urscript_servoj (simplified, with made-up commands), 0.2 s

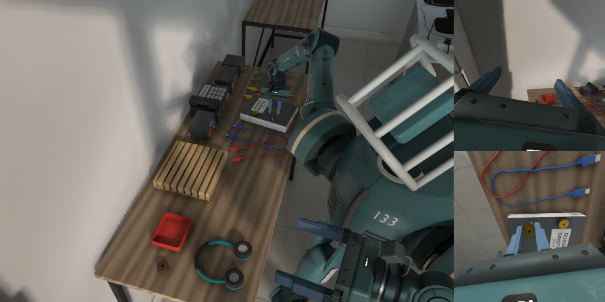R joints 57 136 -129 76 -35 45 -138, -156 -678 103, 1 0 -100, 71 -71 1, 22. L joints 75 50 -27 138 -104 57 26, 366 66 557, 57 -82 -7, -82 -55 -17, 110. Torso joints 412. Base. Camera 614 296 1112, -34 -61 -71, -86 50 -2
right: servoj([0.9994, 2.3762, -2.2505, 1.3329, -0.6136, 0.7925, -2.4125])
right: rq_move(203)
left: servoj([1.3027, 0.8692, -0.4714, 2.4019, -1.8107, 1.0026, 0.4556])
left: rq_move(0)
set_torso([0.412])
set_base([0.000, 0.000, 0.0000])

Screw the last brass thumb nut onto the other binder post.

right: servoj([1.0203, 2.3688, -2.2735, 1.3146, -0.6158, 0.7843, -2.4146])
right: rq_move(255)
